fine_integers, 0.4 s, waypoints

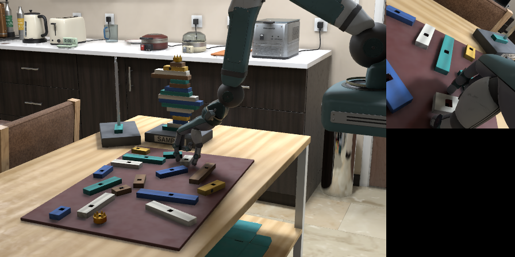R 546 100 24, 4 23 -97, 99 -15 0, 27, tips 15 18 125, 15 76 125, 6 43 74. Base. Camera -113 1376 526, 43 -86 -27, -90 -44 -1
54639,10029,2441,-22552,-19474,-2663,2688,1533,1774,12474,1491,7586,12544,647,4337,7406,0,0,0

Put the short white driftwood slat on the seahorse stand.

54692,9943,2448,-22709,-19300,-2706,1955,1533,2274,12474,1491,7086,12544,647,4341,7420,11,0,6
